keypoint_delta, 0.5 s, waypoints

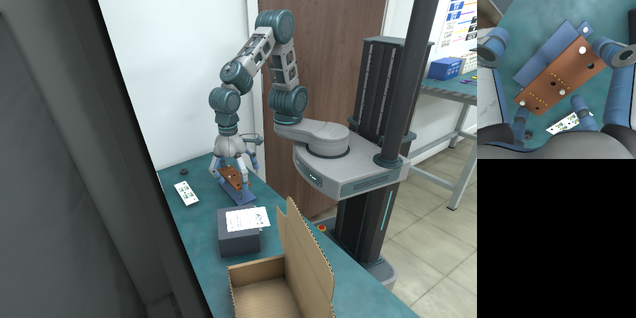R -64 517 741, 0 100 0, -87 0 -49, 116, tips 0 -89 158, 75 0 159, 0 45 157, -80 0 158. Base. Camera 1405, -5 52 85, 100 9 0

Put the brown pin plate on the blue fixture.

R504530511505500502497501499i493500501m500499500r506500501 B500500500
